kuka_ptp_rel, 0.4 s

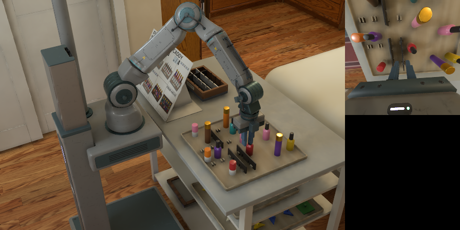R joints 6 45 -48 106 45 49 14, 448 -317 108, 0 0 -100, 100 0 0, 18. Torso joints 488. Camera -311 -1344 1161, 33 74 -59, 90 -44 -5

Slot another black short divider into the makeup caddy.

PTP_REL {A1 -0.38, A2 -0.55, A3 -0.09, A4 0.92, A5 0.06, A6 -0.75, A7 -0.21}
